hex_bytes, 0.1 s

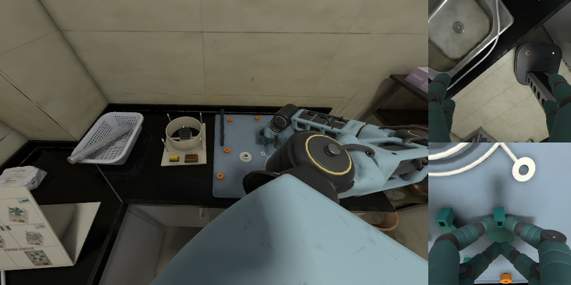R 265 564 472, 1 96 30, -100 0 4, 6, tips 18 -11 130, 19 12 130, -19 6 131, -19 -3 131. L -396 268 -247, 0 100 0, 67 0 74, 112, tips 19 66 131, 19 -66 131, -19 -66 131, -19 66 131. Base. Head -48 51. Camera 598, 0 78 62, 100 0 0

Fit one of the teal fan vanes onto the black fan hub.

7EC7FD7C7800800800FFF800800800800800800800800800800800800800800800800800800000800800800800800800800800800800800800800800800800800
